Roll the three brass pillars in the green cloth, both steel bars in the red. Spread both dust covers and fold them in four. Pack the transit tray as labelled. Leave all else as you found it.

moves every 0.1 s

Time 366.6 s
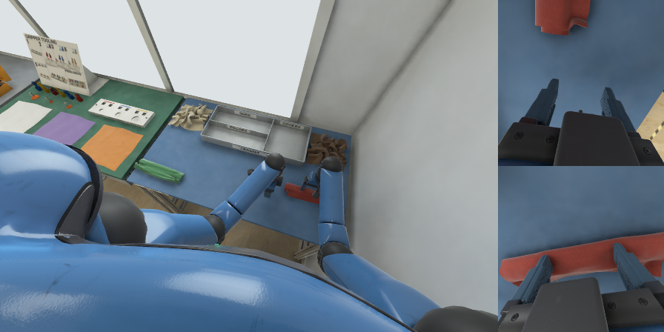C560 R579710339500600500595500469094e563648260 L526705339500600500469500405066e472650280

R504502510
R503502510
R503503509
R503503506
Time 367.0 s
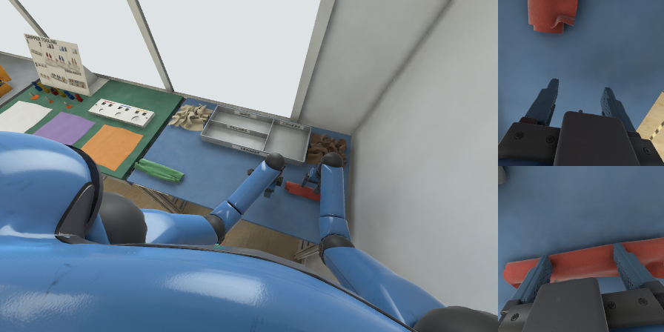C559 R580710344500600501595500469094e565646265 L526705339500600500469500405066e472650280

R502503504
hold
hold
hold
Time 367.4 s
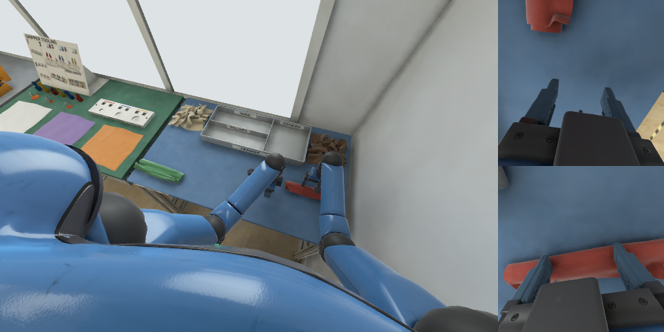C559 R580710344500600500595500469094e565645266 L526705339500600500469500405066e472650280

hold
hold
hold
hold
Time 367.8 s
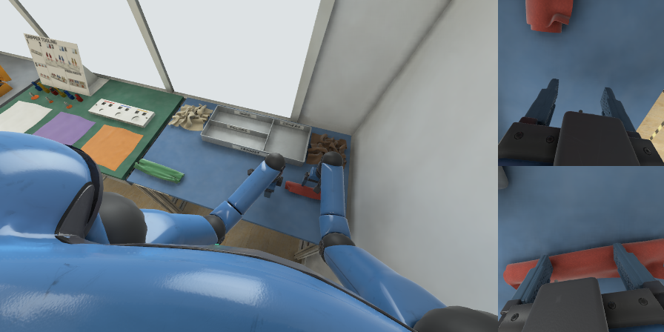C559 R580710344500600500595500469094e565645266 L526705339500600500469500405066e472650280

hold
hold
hold
hold
hold
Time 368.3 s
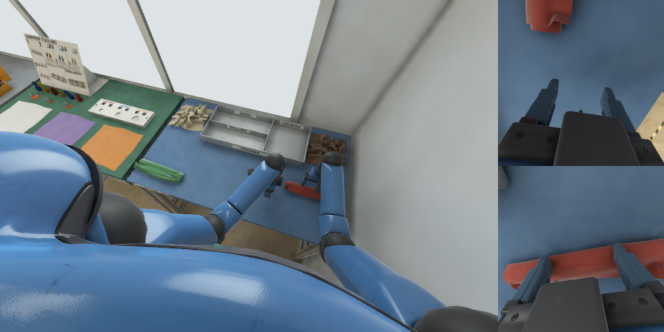C559 R580710345500600500595500469094e565645266 L526705339500600500469500405066e472650280

hold
hold
R500499500
R500497499
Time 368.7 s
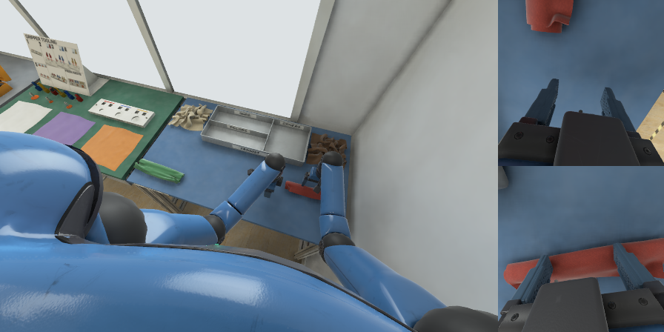C559 R580709344500600500595500469094e565645266 L526705339500600500469500405066e472649280

R499494495
R498492491
R495494485
R494497482
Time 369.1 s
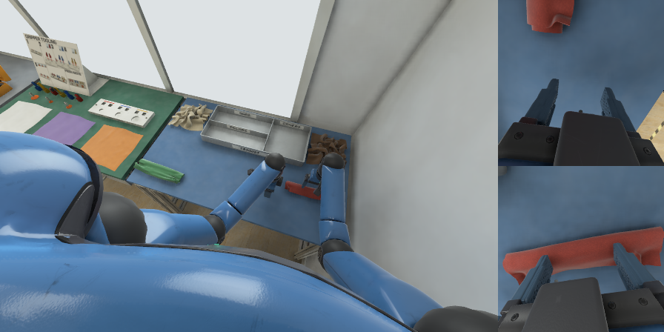C560 R579707339500600501595500469094e564647262 L526705339500600500469500405066e472650280

R495502484
R496505488
R498506494
R500505498
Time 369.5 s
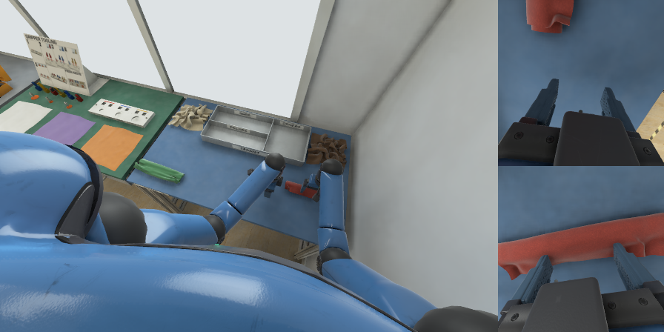C559 R577709335500600501595500469094e563649256 L526705339500600500469500405066e472649280

R500503500
hold
hold
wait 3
R500500500
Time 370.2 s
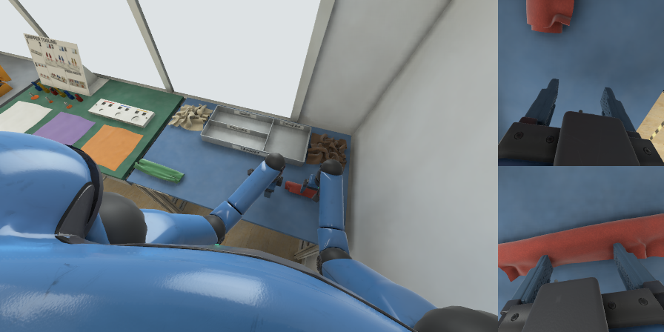C560 R577709335500600500595500469094e563649256 L526705339500600500469500405066e472649280

R500501500
R500502500
R500503499
R500503499
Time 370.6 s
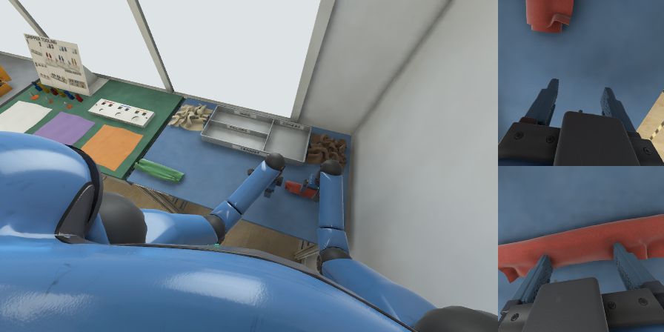C559 R578710335500600501595500469094e563649257 L526705339500600500469500405066e472650280

hold
hold
hold
R500503500
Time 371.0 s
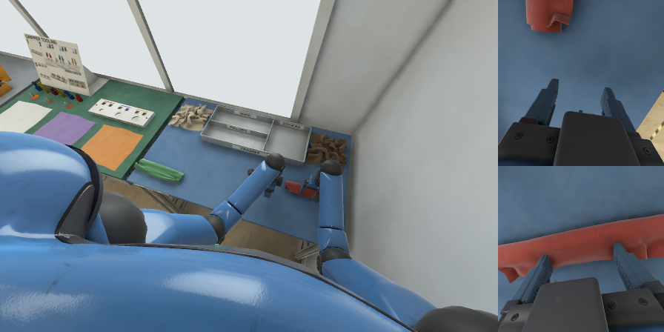C559 R578710336500600501595500469094e563649257 L526705339500600500469500405066e472650280

R500503501
R501503503
R502503506
R503503509
